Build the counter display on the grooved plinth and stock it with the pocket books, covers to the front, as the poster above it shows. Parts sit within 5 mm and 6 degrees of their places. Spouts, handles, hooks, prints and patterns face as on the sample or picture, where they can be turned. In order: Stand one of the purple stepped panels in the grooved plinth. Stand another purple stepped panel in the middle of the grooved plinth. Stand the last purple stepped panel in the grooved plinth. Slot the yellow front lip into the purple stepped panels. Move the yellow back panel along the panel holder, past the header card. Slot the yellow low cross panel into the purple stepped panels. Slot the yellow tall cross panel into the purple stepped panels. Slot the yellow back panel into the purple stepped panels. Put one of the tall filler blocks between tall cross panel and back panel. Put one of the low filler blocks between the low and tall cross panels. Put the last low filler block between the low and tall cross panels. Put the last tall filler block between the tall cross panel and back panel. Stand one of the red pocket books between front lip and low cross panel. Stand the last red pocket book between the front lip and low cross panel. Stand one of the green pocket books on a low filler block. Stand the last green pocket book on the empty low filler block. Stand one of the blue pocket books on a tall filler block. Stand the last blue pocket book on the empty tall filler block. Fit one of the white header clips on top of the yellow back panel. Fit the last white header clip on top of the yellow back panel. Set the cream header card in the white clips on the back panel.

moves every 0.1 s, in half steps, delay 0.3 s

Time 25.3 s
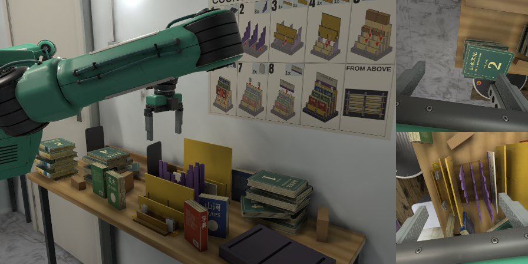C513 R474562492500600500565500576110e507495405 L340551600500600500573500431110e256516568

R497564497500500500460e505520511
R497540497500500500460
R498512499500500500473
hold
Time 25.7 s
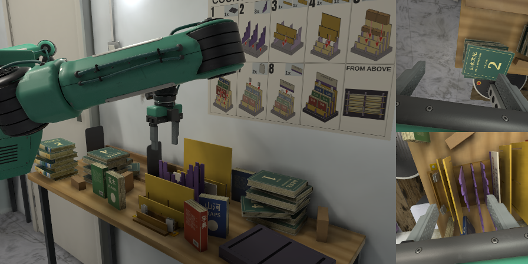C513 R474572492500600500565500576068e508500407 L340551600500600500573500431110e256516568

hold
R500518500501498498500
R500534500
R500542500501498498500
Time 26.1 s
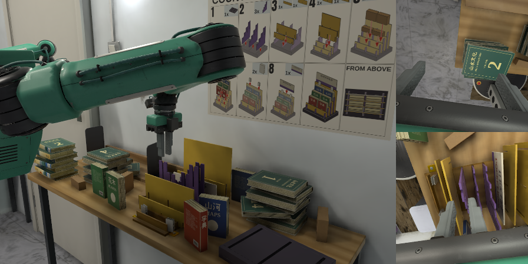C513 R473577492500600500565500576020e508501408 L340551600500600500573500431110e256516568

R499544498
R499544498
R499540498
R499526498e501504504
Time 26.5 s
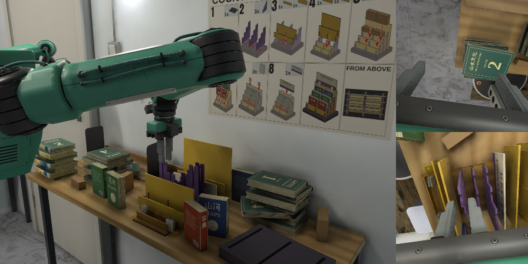C513 R474583492501600500564499577020e509504409 L340551600500600500573500431110e256516568

R499514498
R499508498
R499508498
hold
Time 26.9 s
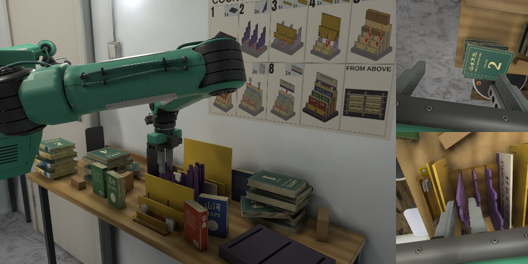C513 R474591492501600500563499577020e509507411 L340551600500600500573500431110e256516568

hold
R499500498500500500480
hold
hold
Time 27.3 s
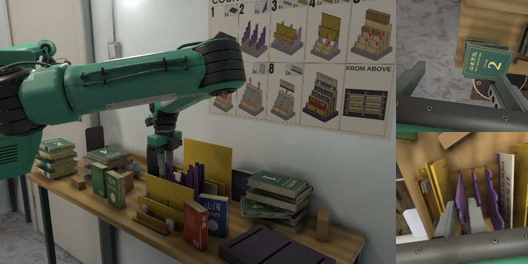C513 R474592492501600501563499577020e509508411 L340551600500600500573500431110e256516568

hold
hold
hold
R499484498
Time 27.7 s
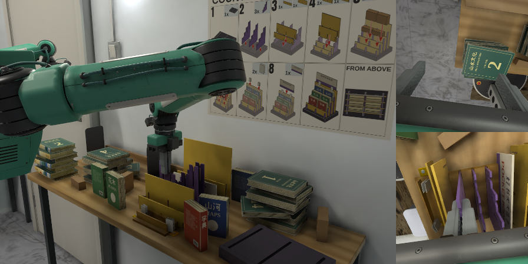C513 R474592492501600500563499577003e509508411 L340551600500600500573500431110e256516568

R498466499
R498456499
R498448499
R499428498e493460483
R501408496500502500500
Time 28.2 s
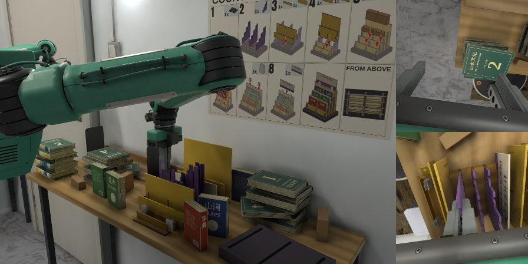C513 R474587492501600501563499577003e509506410 L340551600500600500573500431110e256516568

R508400490500506500500
R518404481500510500500
R538416465500520500500e489472443
R557436449500528500500e488484427
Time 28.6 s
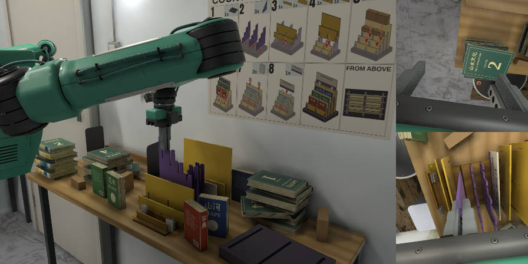C513 R474570491502600501565498576003e508499407 L340551600500600500573500431110e256516568

R568464438498536501500e491504422
R577488431498540501500e492520417
R579506431500540500500e490530420
R578516429499540498500e488532425
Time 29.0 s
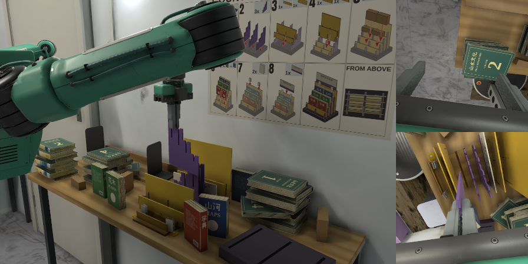C513 R484553483501600501577498564003e506494394 L340551600500600500573500431110e256516568

R578520429498542499500e485532431
R579520431498542501500e485534436
R579520431498540501500e484534442
R579520431499540498500e481528447
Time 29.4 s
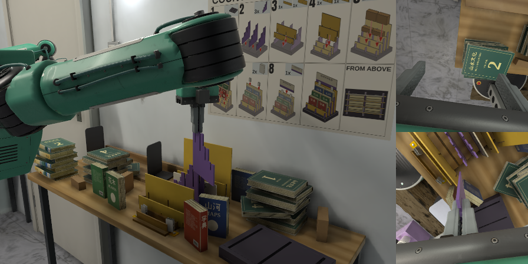C513 R501554467501600500593499537003e503500376 L340551600500600500573500431110e256516568

R579520431499540498500e481524451
R578518429500540500500
R578520429498542501500
R579520431498542499500
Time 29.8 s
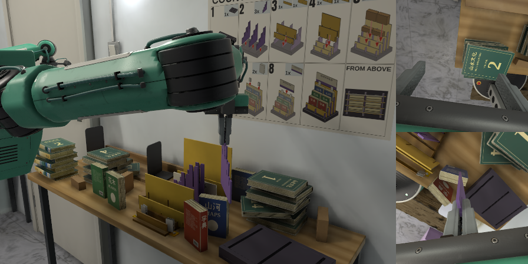C513 R522558450501600500600499502003e498509360 L340551600500600500573500431110e256516568

R579520433499540498500
R579520431500540500500
R578520429500540500500
R578520429499540498500e496504493
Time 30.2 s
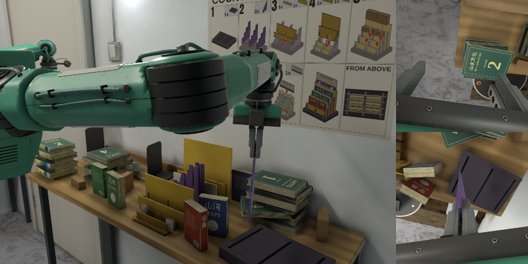C513 R539562435500600500595500470003e495514353 L340551600500600500573500431110e256516568

R577520431499540498500e499500498
R575522434499540498500e501498502
R565538443498536499500
R552552455499528498500
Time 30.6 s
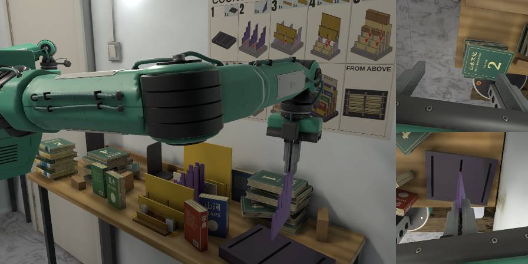C513 R555566422499600500584501445003e494516351 L340550600500600500573500431110e256516568

R531562471499516498500
R515558486499508498500
R505536495
hold
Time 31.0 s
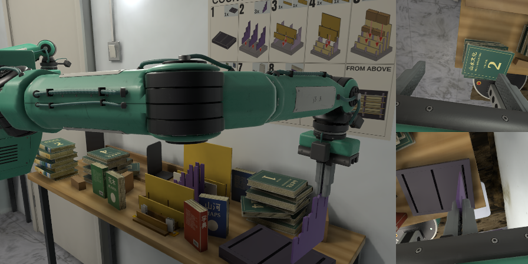C513 R568576410500600500568500427003e495516352 L340551600500600500573500431110e256516568

hold
hold
R497508505
R495518512501498502500
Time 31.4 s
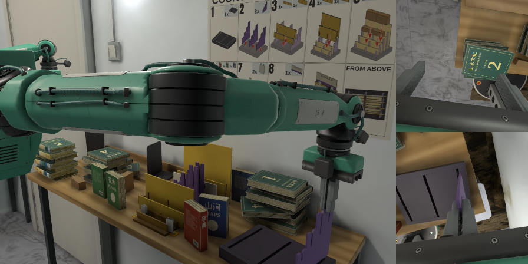C513 R570582409500600500566500425003e496517353 L340551600500600500573500431110e256516568

R495520512
R498520507
R499518502
R498518499
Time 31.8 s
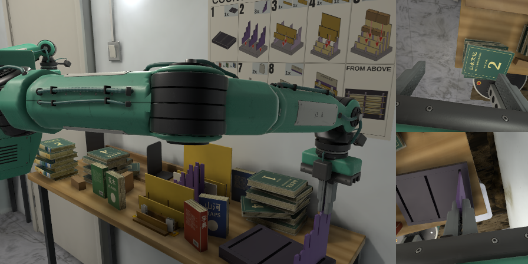C513 R569585411499600500567500426003e496517354 L340551600500600500573500431110e256516568

R498522499
R499530498
R499538498
R501544498
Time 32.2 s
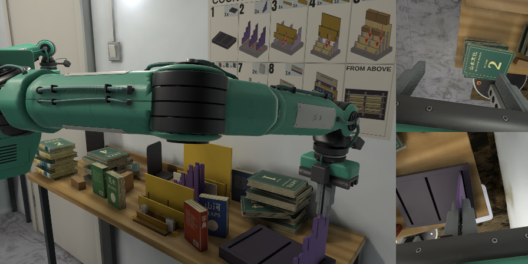C513 R569586412500600500567500426003e497518355 L340551600500600500573500431110e256516568

R501548498
R501552496
hold
hold
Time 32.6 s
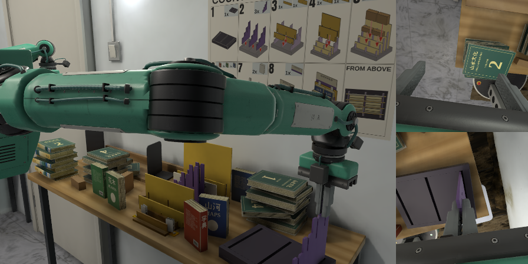C513 R569586412501600500567499426003e497518355 L339551600501600500573500431110e256516568

hold
R501554496
R501554496499498504500
hold
hold
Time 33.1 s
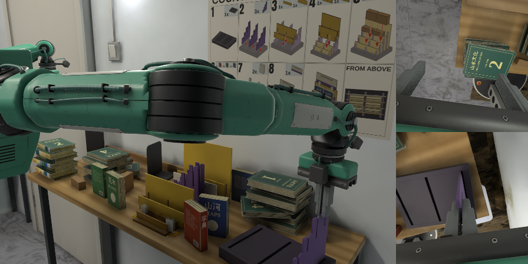C513 R569586412501600500567499426003e497518355 L339551600501600500573500431110e256516568

R502556493
R500556494498500507500
hold
R500556494
hold
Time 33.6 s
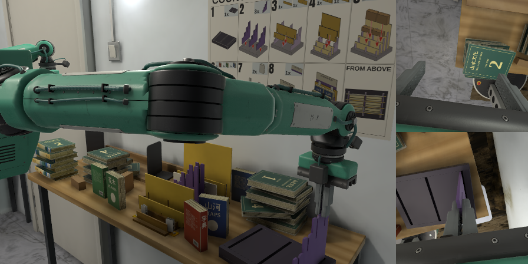C513 R569586412501600500568499426003e497518355 L339551600501600500573500431110e256516568

hold
R500558492
hold
R498558492
hold
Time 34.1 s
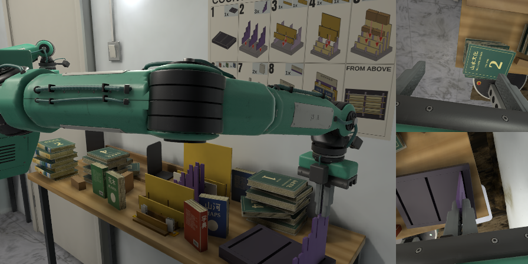C513 R569586412501600500567499426003e497518355 L339551600501600500573500431110e256516568

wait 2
R500546494
R503534495
R503522497
R502510499
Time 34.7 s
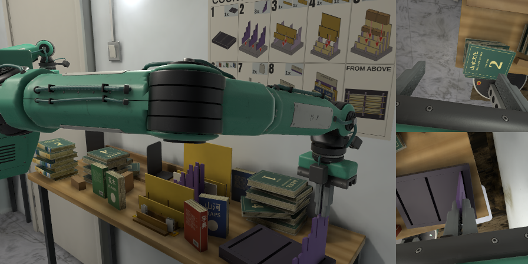C513 R569586412501600500567499426003e497518355 L339551600501600500573500431110e256516568

R499502498
R499496498
hold
hold
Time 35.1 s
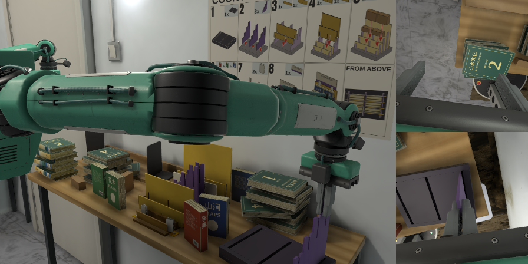C513 R570586412499600499567500426003e497518355 L340551600500600500573500431110e256516568

hold
hold
hold
hold
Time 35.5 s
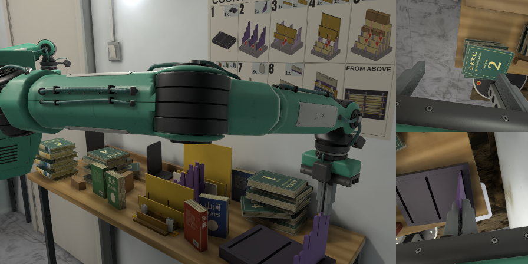C513 R570585412498600499567500426003e497518356 L340550600500600500573500431110e256516568

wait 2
R497510497501500498500
R495516495503500497500
R496518495
R498518499
R498522499
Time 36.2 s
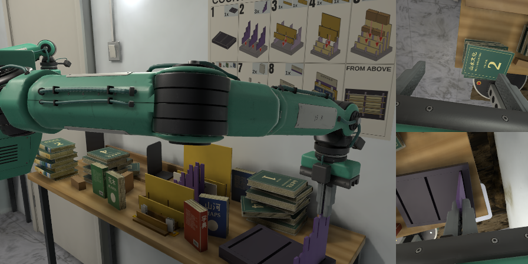C513 R569586411500600499567500426003e497518355 L340550600500600500573500431110e256516568

R498520499
R498516499
R498512499
R498508499
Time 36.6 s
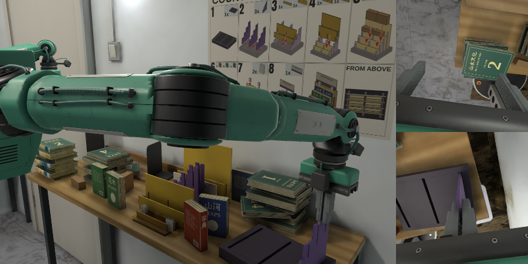C513 R569590411500600500568500426003e497519354 L340550600500600500573500431110e256516568

hold
hold
R499502498500500500500
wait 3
R500502500500500500512
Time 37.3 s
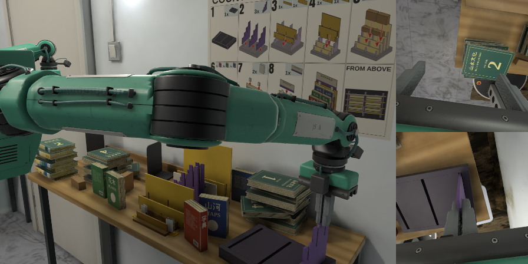C513 R569591411500600500568500426003e497519354 L340551600500600500573500431110e256516568

hold
hold
hold
hold
hold
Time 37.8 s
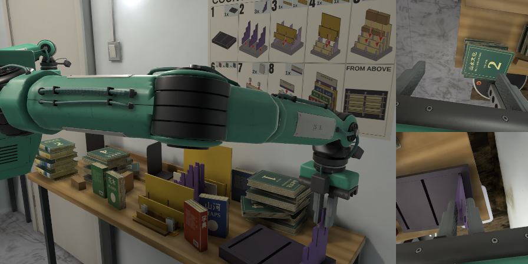C513 R569592411500600500567500426015e497519355 L340550600500600500573500431110e256516568

hold
hold
R498500499
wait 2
R500484500
R498464501
R498452499
R496446501
R487438512500506500500
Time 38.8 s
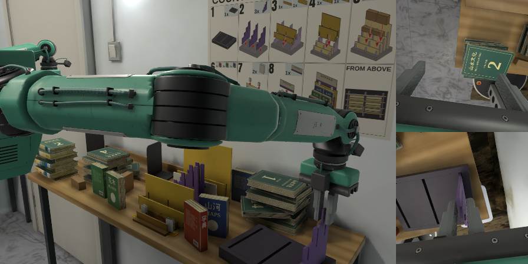C513 R569587411500600500567500426015e496519354 L340550600500600500573500431110e256516568

R474438526500514500505
R451458549501526502500
R431482567501536502500
R423496575498542501500e501490504
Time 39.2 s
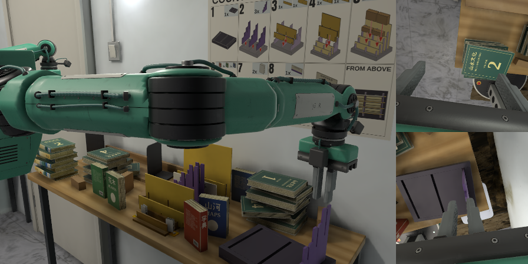C513 R567576413501600500565500424015e496518353 L340550600500600500573500431110e256516568

R422500577499544502500e505484511
R422498577501542502500
R421500575501542502500
R421500575501544502500
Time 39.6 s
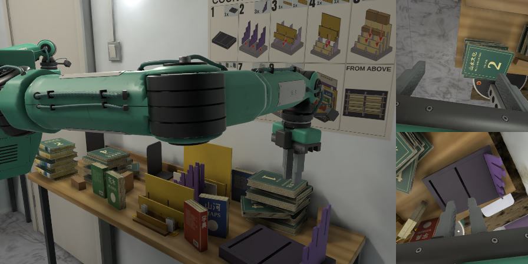C513 R553571428501600500541499409020e495517353 L340550600500600500573500431110e256516568

R421498575501544502500
R421498575501542502500e516476537
R421500575500542500500
R423498575500544500500
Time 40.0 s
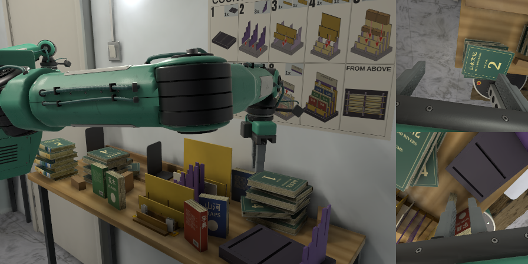C513 R535571445500600500509500400020e498514358 L340551600500600500573500431110e256516568

R423498575501544502500
R423498575501544502500e519474563
R423498575500544500500e517470570
R423500575500542500500e515470577
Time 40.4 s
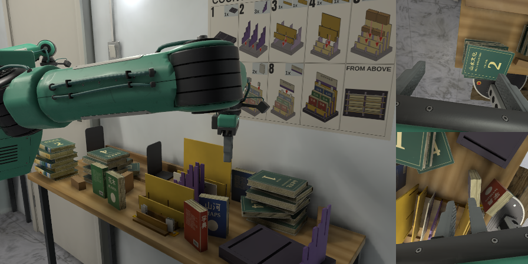C513 R518570462501600500476500403020e502509368 L340551600500600500573500431110e256516568

R426504570500540500500
R445522550502530499500
R468540527502518499500
R486532510501508502500
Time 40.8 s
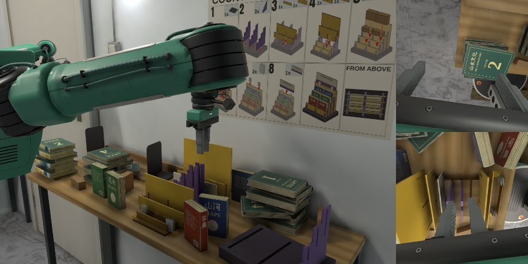C513 R501570479501600500446501416020e506503384 L340551600500600500573500431110e256516568

hold
hold
hold
hold
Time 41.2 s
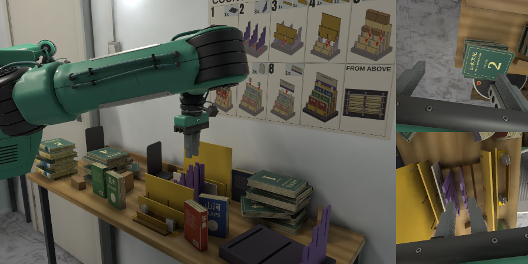C513 R495576485501600500437501423020e508503394 L340551600500600500573500431110e256516568

hold
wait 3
R499518496499502498500
R496534495
R497544497
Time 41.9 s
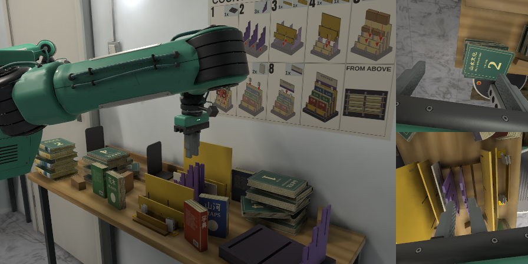C513 R495576485501600500437501423020e508503394 L340551600500600500573500431110e256516568

R498546499502500499500
R499544498e502508508
R499542496
R498528499
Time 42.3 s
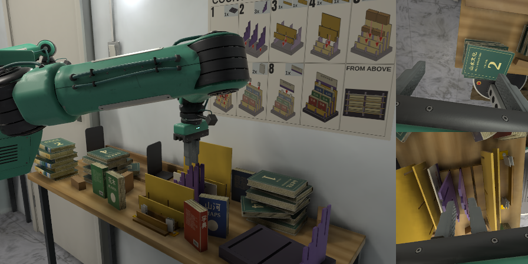C513 R495583484502600500436501423020e509506395 L340551600500600500573500431110e256516568

R499518498
R499510498
R499506498
hold
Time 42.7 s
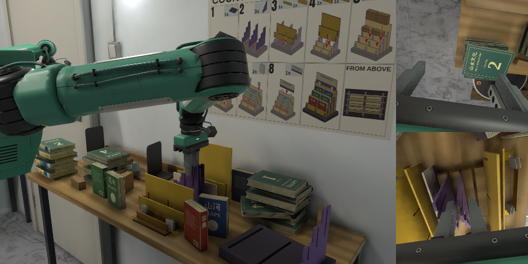C513 R495591484502600501436502423020e509508396 L340551600500600500573500431110e256516568

hold
R499502498500500500480
hold
hold
hold
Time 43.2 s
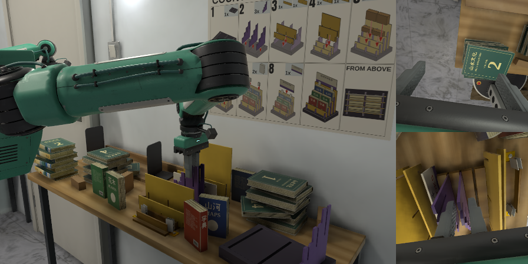C513 R495592484502600501436502423020e509509396 L340551600500600500573500431110e256516568

hold
hold
R498484501
R498468501
R499458498
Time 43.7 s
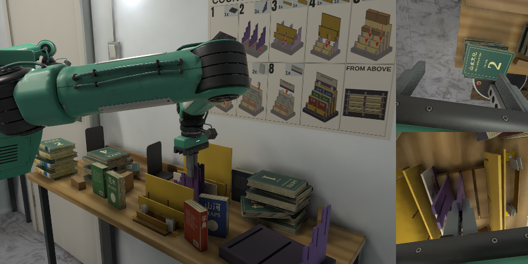C513 R495592484502600501436502423003e509509396 L340551600500600500573500431110e256516568

R498452499
R498432499
R499414496e491464484
R506404492500494500500e488460480
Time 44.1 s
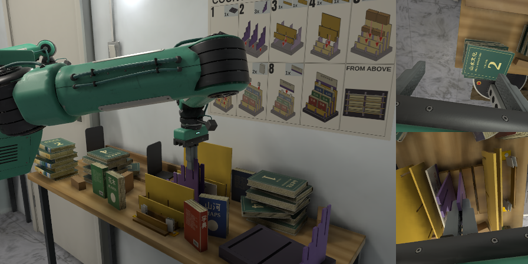C513 R495584484502600501436502423003e509507395 L340551600500600500573500431110e256516568

R514406484500488500500e488470472
R531416469501478502500e488484458
R546430454501468502500e488494447
R560456440500458500500e488508441
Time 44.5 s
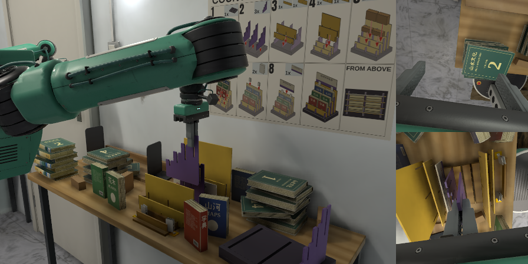C513 R496562483502600501440502420003e506499390 L340551600500600500573500431110e256516568

R568480432499452498500e489524437
R574502430499450498500e488528441
R574516430500448500500e487530444
R572520429502448499500e485530446
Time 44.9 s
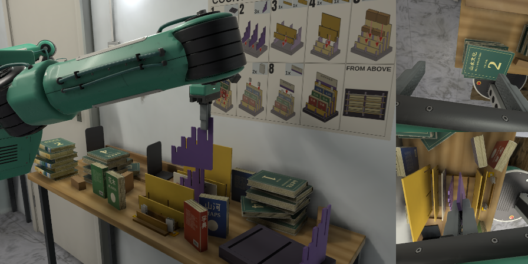C513 R509551470501600501466501406003e504501376 L340551600500600500573500431110e256516568

R572520429501450498500
R572520429499450498500
R572522430499448498500
R572524430499448498500
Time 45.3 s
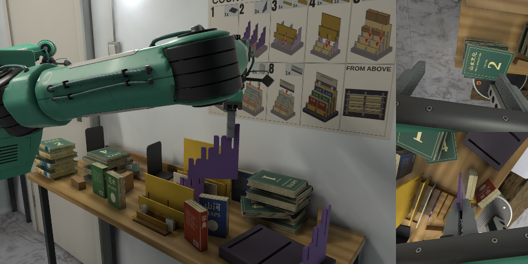C513 R523554457500600501500501400003e501506367 L340550600500600500573500431110e256516568

R570526431499450498500
R567538434499452498500
R560552440499456498500
R547570452499466498500e495510491
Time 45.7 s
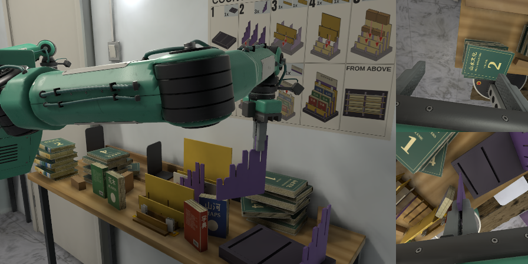C513 R542560440500600501543501410003e498513357 L340551600500600500573500431110e256516568

R534582466501476498500e496508493
R519578480501484498500
R508568490
R501538496500498500500
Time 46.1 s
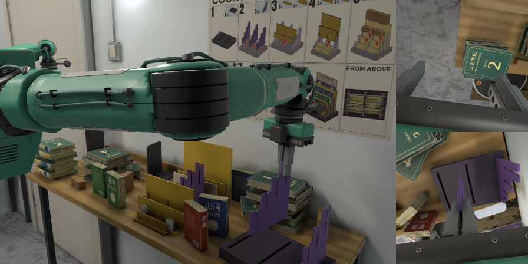C513 R552572430500600500564500423003e497516355 L340551600500600500573500431110e256516568

R498512499
hold
hold
hold
